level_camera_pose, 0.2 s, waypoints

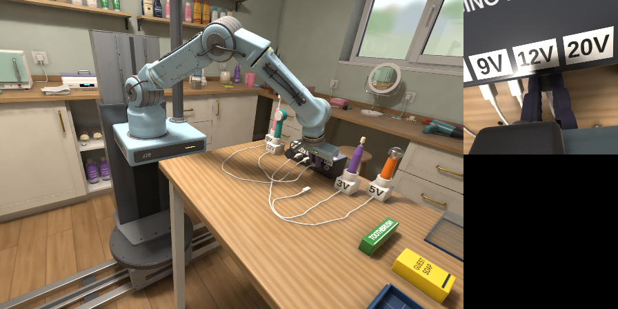R 309 322 680, 31 92 24, 59 1 -81, 11. Base. Camera 366, 3 42 90, 100 -8 0
R577580420531592524559501419011 B500500500

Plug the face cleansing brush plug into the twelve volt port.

R577580420531592524559501419000
